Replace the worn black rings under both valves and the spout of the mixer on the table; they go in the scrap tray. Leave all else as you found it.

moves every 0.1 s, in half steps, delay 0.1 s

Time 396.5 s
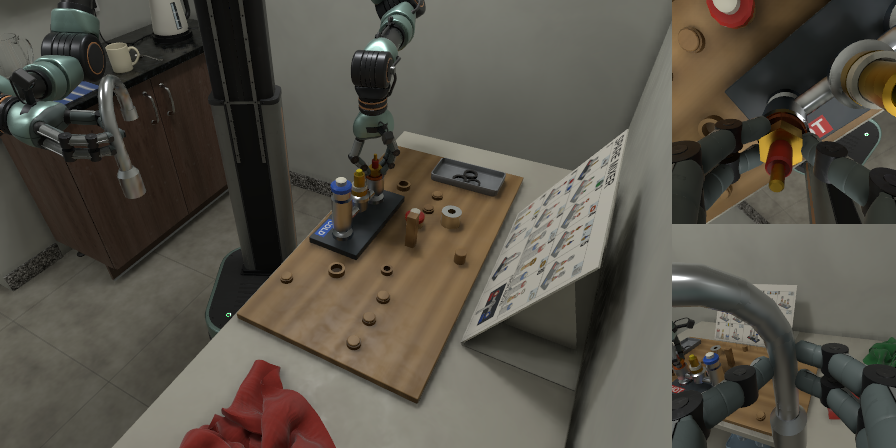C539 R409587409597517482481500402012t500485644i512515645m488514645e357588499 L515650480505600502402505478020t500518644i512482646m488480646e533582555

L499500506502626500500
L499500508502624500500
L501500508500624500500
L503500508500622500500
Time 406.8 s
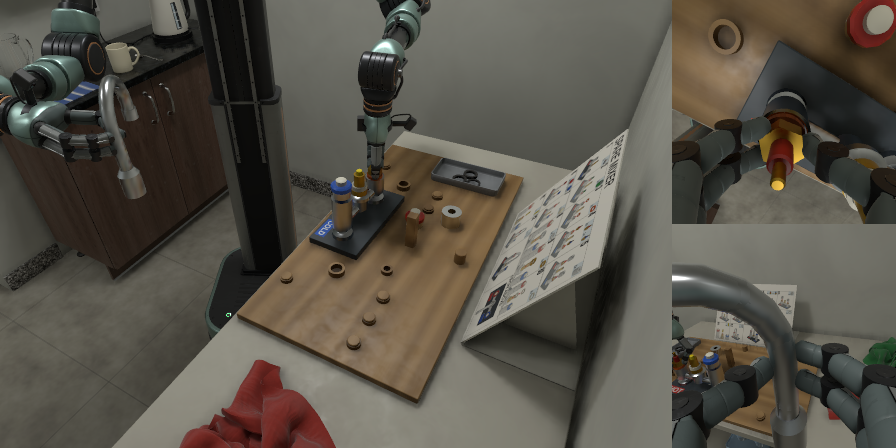C539 R409588409597517482481500402012t500485644i512515645m488514645e357588499 L515650480500600505494505400021t500519644i512482645m488481645e536580554

L498496502498464500500t500502500i500497500m500497500
L498498502500434500500t500503500i500496500m500496500
L498498502500410500500t500506500i500492500m500494500
L500498502500396500500t500506501i500491501m500495501
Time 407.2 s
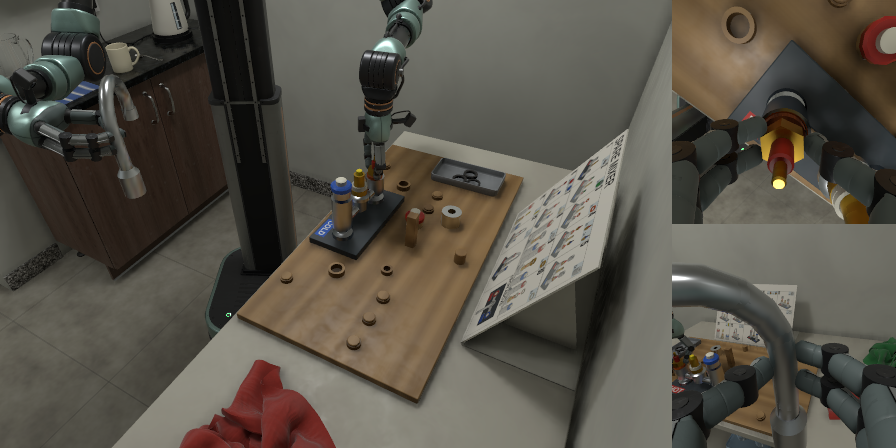C539 R409587409597517482481500402012t500485644i512515645m488514645e357588499 L515650480498600504528505404029t500524645i512478646m488477646e537579554

L500496502500388500500i500493501m500496501
L501498504500386500500i500497501
L501498504500388500500t500501500
L501498504500388500500t500501500m500499500
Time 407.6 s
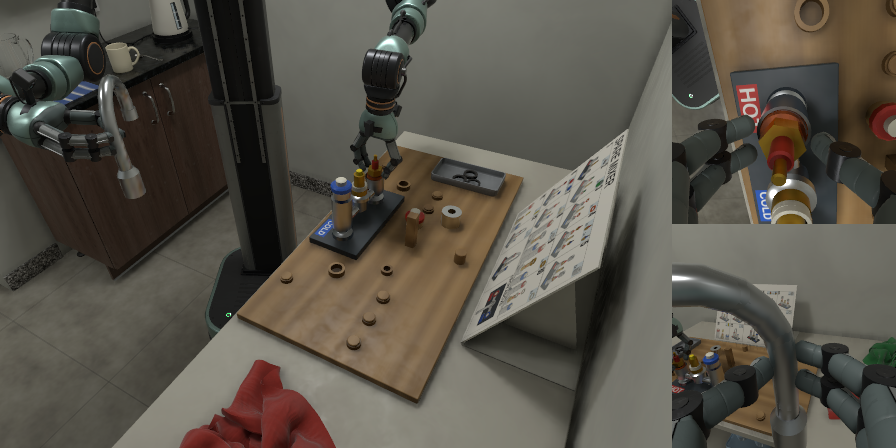C539 R409587409597517482481500402012t500485644i512515645m488514645e357588499 L516650480496600502583504445039t500528645i512471647m488473647e540576555

L501496504500388500500
L499496504500388500500
L499498504500386500500
L499498504498388500500
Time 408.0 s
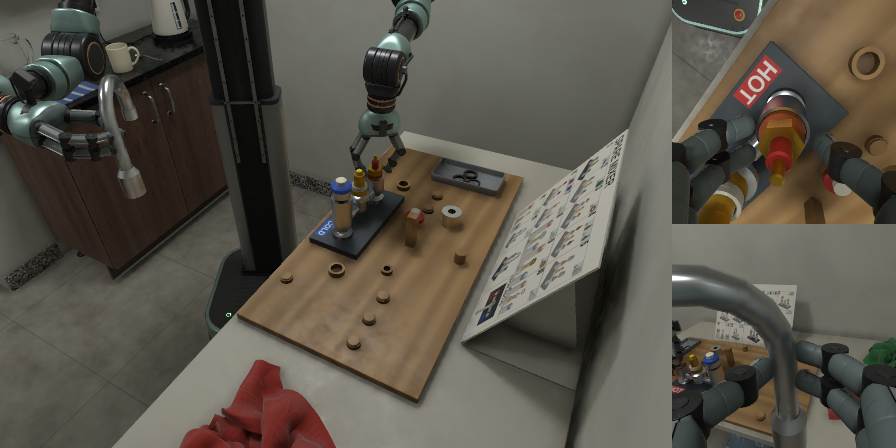C539 R409587409597517482481500402012t500485644i512515645m488514645e357588499 L516650481496600498595505532041t500529645i512471647m488472647e542573556

L499498504498384498500
L499498504500386500500
L496498503500386500500
L496498503500384500500
